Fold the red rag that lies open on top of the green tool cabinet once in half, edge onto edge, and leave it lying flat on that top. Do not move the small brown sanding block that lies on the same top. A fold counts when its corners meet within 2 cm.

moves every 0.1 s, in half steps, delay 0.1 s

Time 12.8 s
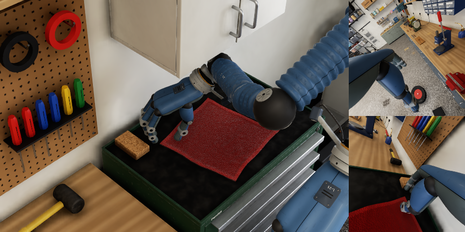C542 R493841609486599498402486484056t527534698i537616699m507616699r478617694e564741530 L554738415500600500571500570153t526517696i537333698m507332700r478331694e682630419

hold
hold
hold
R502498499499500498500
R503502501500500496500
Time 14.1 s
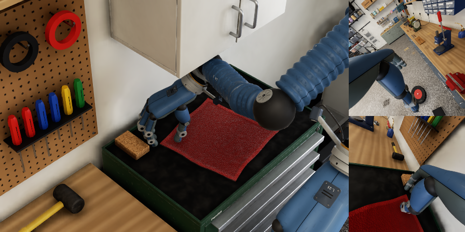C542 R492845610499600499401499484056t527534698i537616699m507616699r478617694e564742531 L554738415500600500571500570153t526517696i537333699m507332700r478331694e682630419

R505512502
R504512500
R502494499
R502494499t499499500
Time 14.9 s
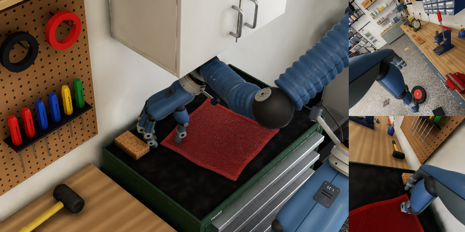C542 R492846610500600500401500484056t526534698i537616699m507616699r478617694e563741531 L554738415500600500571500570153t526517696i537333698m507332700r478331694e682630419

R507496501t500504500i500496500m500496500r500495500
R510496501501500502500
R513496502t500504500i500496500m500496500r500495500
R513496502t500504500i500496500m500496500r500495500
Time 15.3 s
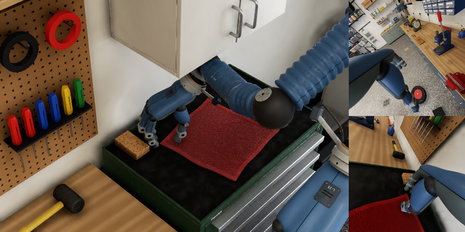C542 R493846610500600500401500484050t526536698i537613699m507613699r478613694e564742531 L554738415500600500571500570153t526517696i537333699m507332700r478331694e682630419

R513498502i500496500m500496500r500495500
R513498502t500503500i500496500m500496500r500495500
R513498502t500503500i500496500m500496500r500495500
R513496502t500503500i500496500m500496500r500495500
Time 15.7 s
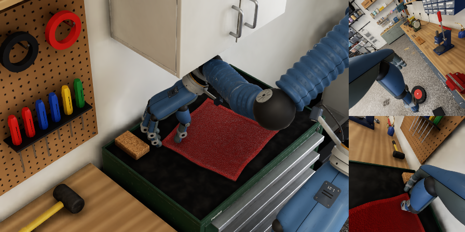C542 R494846610499600500401500484041t526541698i537608699m507608699r478607694e564742531 L554738415500600500571500570153t526517696i537333698m507332700r478331694e682630419

R513496502t500503500i500496500m500496500r500495500
R513496502t500503500i500496500m500496500r500495500
R513496502i500496500m500496500r500495500
R513498502t500503500i500496500m500496500r500495500
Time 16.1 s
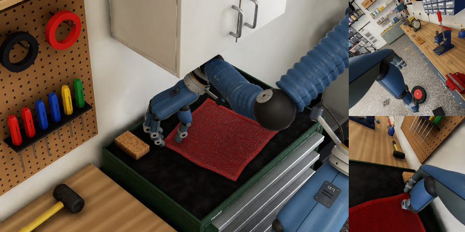C542 R496846610500600500401500484032t527545697i537603699m507603699r478601694e564742530 L554738415500600500571500570153t526517696i537333698m507332700r478331694e682630419

R513500502i500496500m500496500r500495500
R513502502t500503500i500496500m500496500r500495500
R513502502t499503500i500496500m500496500r500495500
R513502502t499502501i500496500m500496500r500495500
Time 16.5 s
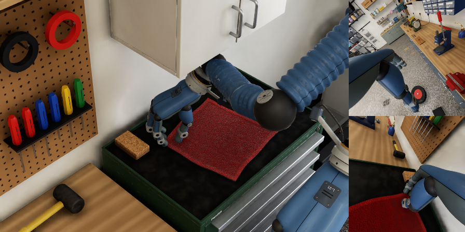C542 R497846611500600500401500484023t527549697i537598700m507598699r478594694e565742530 L554738415500600500571500570153t526517696i537333698m507332700r478331694e682630419

R514502501t499502501i500495500m500496500r500495500
R513502502t500502501i500495500m500496500r500495500
R514504501t500503500i500495500m500496500r500495500
R513504502t500503500i500495500m500496500r500495500
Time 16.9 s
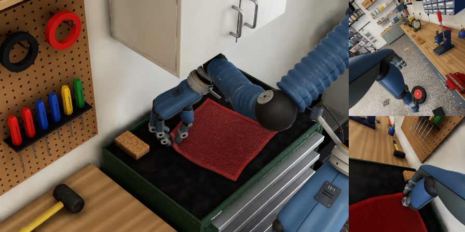C542 R498846611500600500401500484012t527555697i537593700m507593699r478588694e565743530 L554738415500600500571500570153t526517696i537333698m507332700r478331694e682630419

R514502501t499502501i500495500m500496500r500495500
R513502502t499501501i500495500m500496500r500496500
R512502501t499502501i500494500m500496500
R510504501t499503500i500494499m500496500
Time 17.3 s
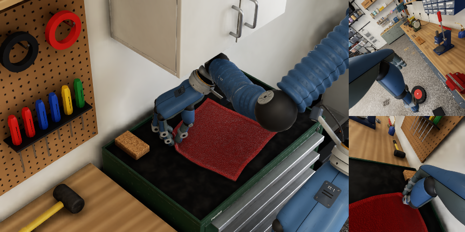C542 R500846611500600500401500484001t527561697i537587700m507588699r478582694e565743530 L554738415500600500571500570153t526517696i537333699m507332700r478331694e682630419

Rt499504500i500493499m500495500
R509504500t500504500i500496499m500495500
Rt500501500i500495499m500499500
R507504501t501514496i499487496m500496498
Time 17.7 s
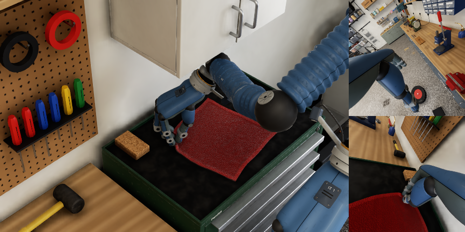C542 R500846611499600500401499484000t527562698i537586701m507583700r478581694e565743530 L554738415500600500571500570153t526517696i537333699m507332700r478331694e682630419

Rt502525491i499480493m500493496
Rt503532487i499477490m501491495
Ri499477491
Rm501492496
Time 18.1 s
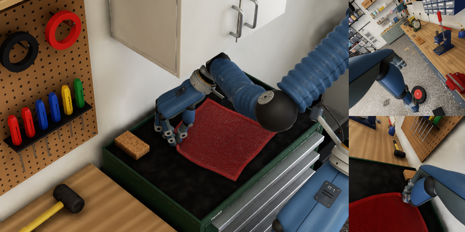C542 R501846611500600500401500484000t527564698i538584701m507582699r478581694e565743530 L554738415500600500571500570153t526517696i537333698m507332700r478331694e682630419

hold
R504500498501500502500
R508488498499500507500
R514470497499500514500
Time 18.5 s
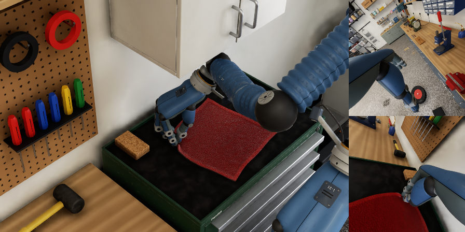C542 R501846611500600500401500484000t527567697i539581700m507582699r478581694e565743530 L554738415500600500571500570153t526517696i537333698m507332700r478331694e682630419

R523448492495500525500e515500481
R530430488495500532500e519500476
R534428486493500533500e519500476
R533438489494500531500e515500481
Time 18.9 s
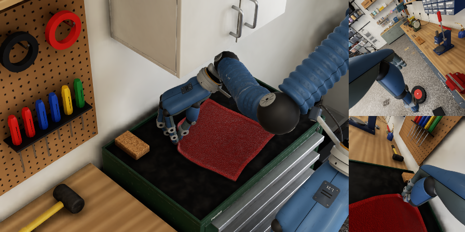C542 R502841610489599499402489484000t527567697i539581700m507582699r478581694e567743527 L554738415500600500571500570153t526517696i537333699m507332700r478331694e682630419

R523458492495500521500e508500489
R513476495e504500495
hold
hold
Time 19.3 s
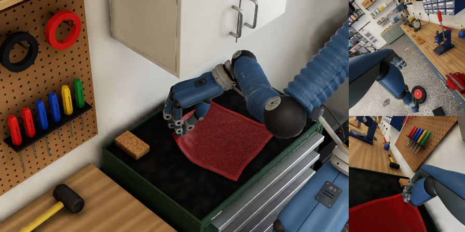C542 R505833609475597497404475485000t527567697i539581700m507582699r478581694e570743525 L554738415500600500571500571153t526517696i537333698m507332700r478331694e682630419

hold
hold
hold
hold
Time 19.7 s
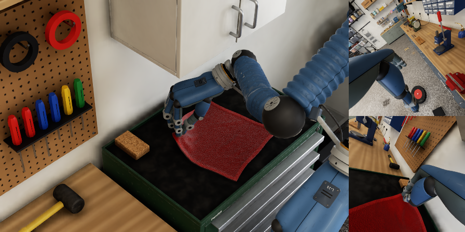C542 R505833609476597497404475485000t527567697i539581700m507582699r478581694e570743525 L554738415500600500571500570153t526517696i537333699m507332700r478331694e682630419

R501498502t503524490i497484493m500494496r500502500
R496500502499500498500t501504497i498501499m500509500r499511500
R494502501t500479501i498524500m500519500r499531502
R489504501t500468502i501532500m501527502r500533500
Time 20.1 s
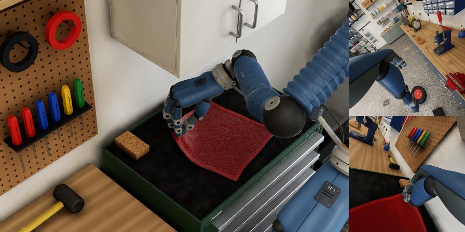C542 R505833608476597497404476485000t526567696i538583700m507584698r478584694e569743525 L554738415500600500571500570153t526517696i537333699m507332700r478331694e682630419

R488504502500500496500i500528500m500519500r501523499
R483508502t500483500i499515499m500515500
R479510502501498493500t500494500m500508500
R476512502501498493500
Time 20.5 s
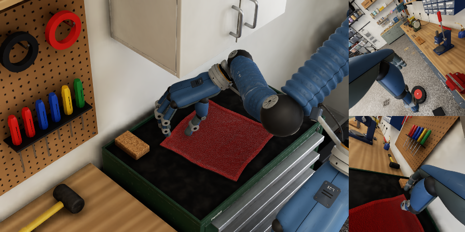C542 R503834609478597496404478485050t526536698i538614700m507611699r478616694e568743526 L554738415500600500571500570153t526517696i537333699m507332700r478331694e682630419

R474512503502498492500
R472512504503500494500
R472510504503500494500
R474510503
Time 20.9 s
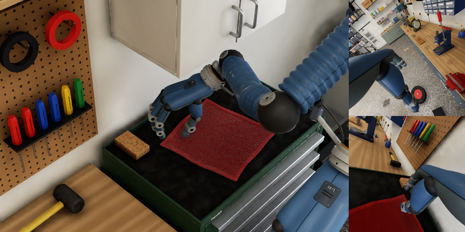C542 R499837609482598496403482484056t526534698i537616699m507616700r478617694e566742528 L554738415500600500571500570153t526517696i537333699m507332700r478331694e682630419

R478508501502500495500
R480508501e497502506
hold
hold
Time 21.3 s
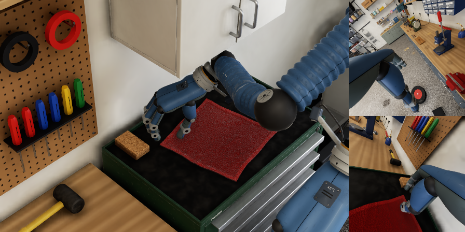C542 R495839610486599497402486484056t526534698i537616699m507616700r478617694e565741530 L554738415500600500571500570153t526517696i537333698m507332700r478331694e682630419

hold
hold
hold
hold
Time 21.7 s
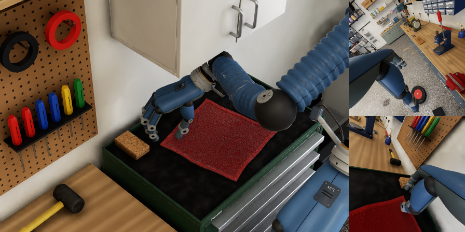C542 R494840610486599497402486484056t526534698i537616699m507616700r478617694e565742530 L554738415500600500571500570153t526517696i537333699m507332700r478331694e682630419

R504500498502498495500
R504504498502498487500
R503508496504496482500
R503510496503496480500
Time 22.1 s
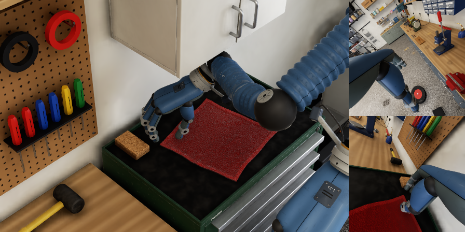C542 R494841610489599498402489483056t526534698i537616699m507616700r478617694e565742530 L554738415500600500571500570153t526517696i537333698m507332700r478331694e682630419

R503514496504496482500
R504514498504498486500
hold
hold
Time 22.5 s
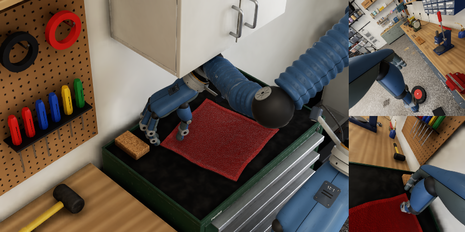C542 R494843609499600500402499481056t526534698i537616699m507616700r478617694e563740531 L554738415500600500571500570153t526517696i537333698m507332700r478331694e682630419

R504498500
hold
hold
hold
hold
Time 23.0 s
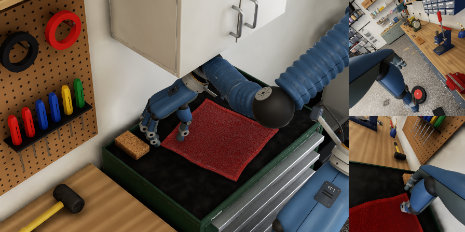C542 R495844609500600500402500481056t526534698i537616699m507616700r478617694e563740530 L554738415500600500571500570153t526517696i537333698m507332700r478331694e682630419

R504500500
R504502498
R504506498
R504510498
R503512501
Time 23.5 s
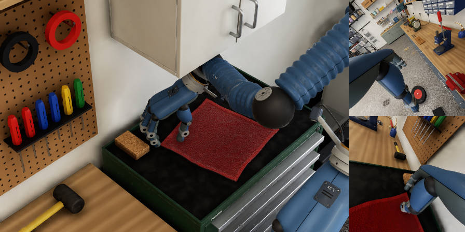C542 R495845609500600500402500481056t526534698i537616699m507616700r478617694e563740530 L554738415500600500571500570153t526517696i537333699m507332700r478331694e682630419

R503512501e504514507
R503512501e506516506
R504496500e498500501
hold
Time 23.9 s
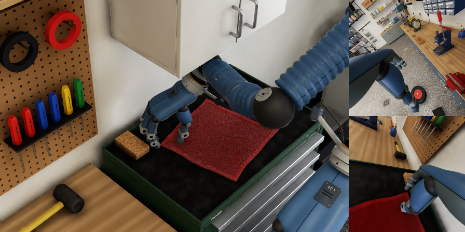C542 R495846609500600500402500481056t526534698i537616699m507616700r478617694e564741531 L554738415500600500571500570153t526517696i537333698m507332700r478331694e682630419

hold
hold
hold
hold
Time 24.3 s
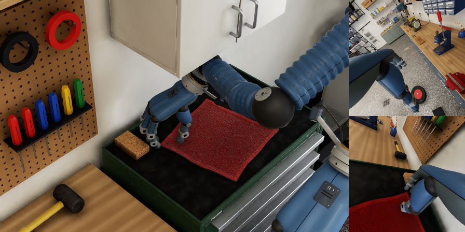C542 R495846609500600500402500481056t526534698i537616699m507616700r478617694e563741531 L554738415500600500571500570153t526517696i537333698m507332700r478331694e682630419

Rt500507500i500497501m500496500r500496500
R506498499m500495500r500495500
R509500500t500507500i500495500m500495500r500495500
R509500500t500506500i500493500m500495500r500495500
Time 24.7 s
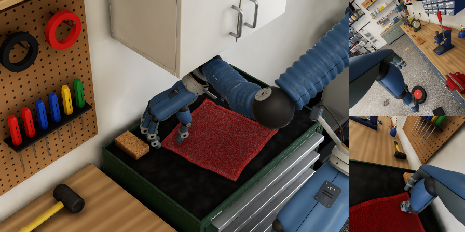C542 R495846609500600500402500481049t526538698i537614700m507612700r478613694e563741531 L554738415500600500571500570153t526517696i537333698m507332700r478331694e682630419

R512500501i500493500m500495500r500495500
R512500501t500505500i500494500m500495500r500495500
R512500501t500506500i500493500m500495500r500495500
R513502502t500506500i500493500m500495500r500495500
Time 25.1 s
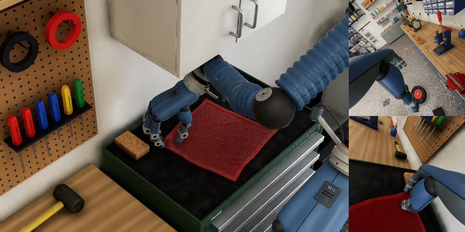C542 R496846609500600500402500481037t526543698i537606700m507606700r478607694e564741530 L554738415500600500571500570153t526517696i537333698m507332700r478331694e682630419

R513502502t501506500i500494500m500495500r500495500
R513502502t501506500i500493500m500495500r500495500
R513502502t500506500i500493500m500495500r500495500
R513502502t500507500i500493500m500495500r500495500
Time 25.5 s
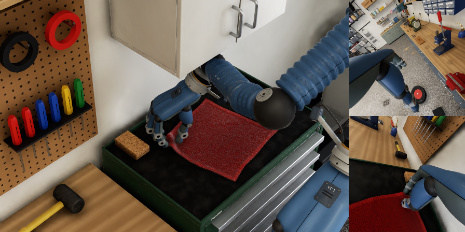C542 R497846609500600500402500481024t526549699i537598700m507600700r478601694e564741530 L554738415500600500571500570153t526517696i537333698m507332700r478331694e682630419

R513504502t500507499i500493499m500495499r500495500
R513504502t500507499i500493499m500495500r500495500
R512502501t500507499i500494500m500495500r500495500
R512502501i500495500m500496500r500495500
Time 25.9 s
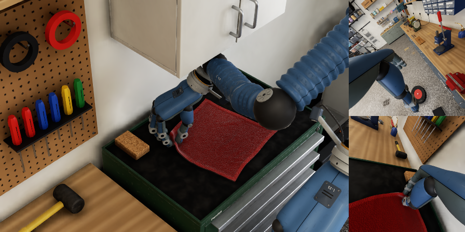C542 R499846610500600500402500481010t526555698i537589700m507594699r478595694e564741530 L554738415500600500571500570153t526517696i537333698m507332700r478331694e682630419

R512502501t501500500i500494500m500495500r500495500
R513502502t500499500i500493499m500495500r500495500
R515502503m500495500r500495500
R515504503i500497499m500495500r500495500
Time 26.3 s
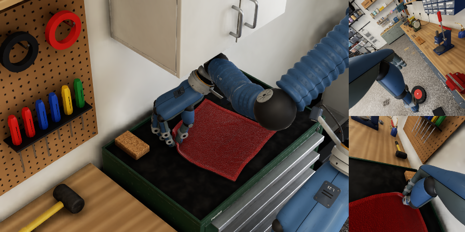C542 R499846610500600500402500481003t526557698i537585701m507588700r478588694e564741530 L554738415500600500571500570153t526517696i537333698m507332700r478331694e682630419

R517504502m500495500r500495500
R515504503t501502500i500497499m500498500r500495500
R515504503t502513497i500490497m500498498
R514504504t503524492i499483494m500495496
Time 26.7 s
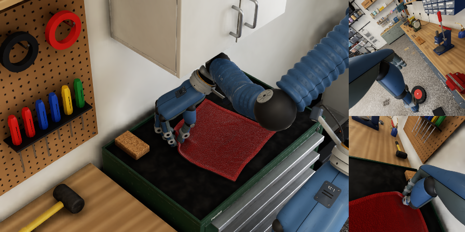C542 R501846610500600500402500481001t526557698i537585701m507583700r478582694e565742530 L554738415500600500571500570153t526517696i537333699m507332700r478331694e682630419

Rt504532488i498478491m500492495
R510502501
hold
hold
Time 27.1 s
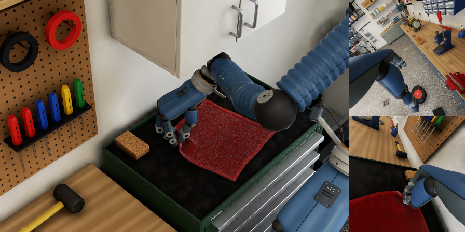C542 R502846610500600500402500481000t525560698i536584701m506582699r478580694e565742530 L554738415500600500571500570153t526517696i537333698m507332700r478331694e682630419

R505502502
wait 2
R509486500499500507500
R513468500497502515500
R520446496496504527500
R527428492494504535500e514494476
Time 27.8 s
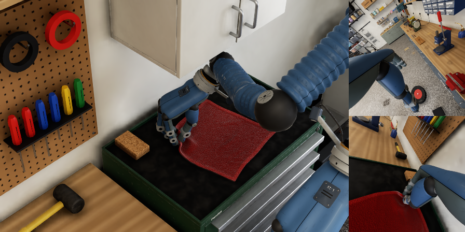C542 R502844610496600500402496481000t525560698i535584701m506582699r478580694e565742529 L554738415500600500571500570153t526517696i537333699m507332700r478331694e682630419

R538422486492506541500e520496473
R546422484491506543500e523504476
R555430480490506544500e525508475
R564436475490506544500e529510473
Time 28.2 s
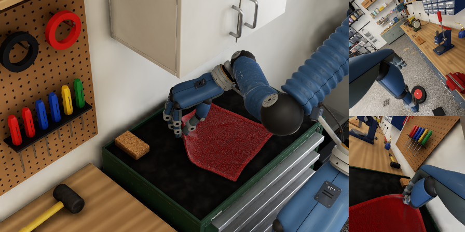C542 R506833608474597497405474485000t525560697i535585701m506583699r478580694e568741525 L554738415500600500571500570153t526517696i537333698m507332700r478331694e682630419

R577438465492506541500e533506469
R588440457493506538500i500477491e537500460
R600452446495506528500e543492449
R606470440495508521500e548486442
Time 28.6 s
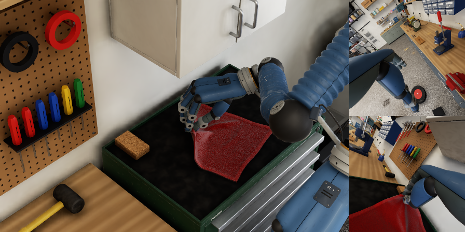C542 R516823603453588496412453489000t525561697i536585701m506583699r478580694e573743520 L554738415501600500571500570153t526517696i537333698m507332700r478331694e682630419

R605502437497512511500e555482441
R597532436497514504500
R579564439497514499500
R564584441498514496500
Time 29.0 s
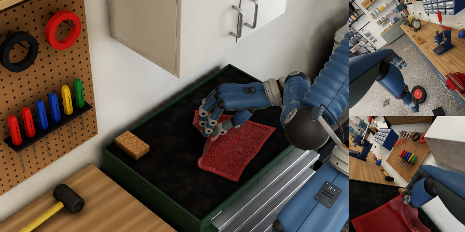C542 R531823594446584499416446496000t525561697i536585701m506583699r478580694e581741512 L554738415500600500571500570153t526517696i537333698m507332700r478331694e681630419

R553590438499516494500e528470462
R549582435498518492500e499452473
R550562437498518492500e493444474
R548540445498516492500e492444477
